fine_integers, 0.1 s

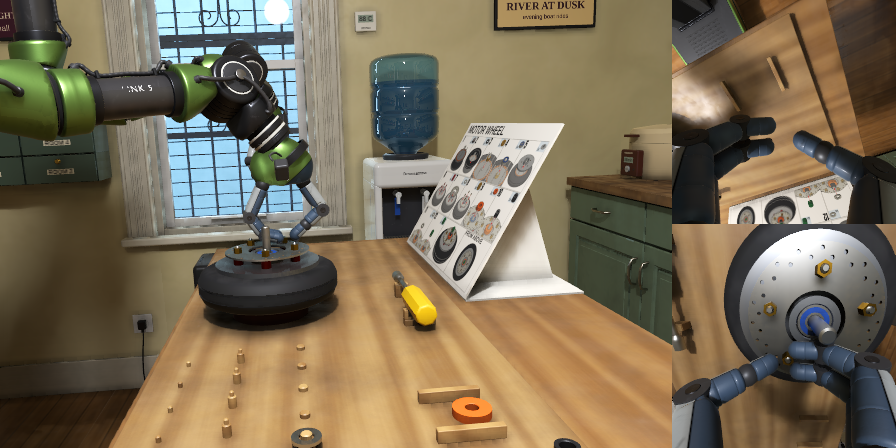R 473 23 109, 0 0 -100, -99 -10 0, 9, tips 0 -14 130, 12 13 131, -12 12 131. L 444 360 169, 0 0 -100, 49 87 0, 16, tips 0 17 129, 12 -16 131, -12 -16 131. Base. Camera 486 -800 284, 7 98 -18, 100 -8 -4
47284,2321,10912,-23331,21022,-71,930,0,-1394,12977,1152,1269,13062,-1152,1223,13086,44391,35983,16857,-8038,-30365,41,1595,0,1716,12921,1152,-1582,13059,-1151,-1596,13087,0,0,0

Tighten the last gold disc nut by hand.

47161,2351,10749,-23351,21029,-72,0,0,-894,12977,1152,769,13062,-1151,723,13086,44369,35962,16868,-8037,-30364,34,1624,0,1722,12915,1151,-1619,13100,-1151,-1544,13088,-14,0,0
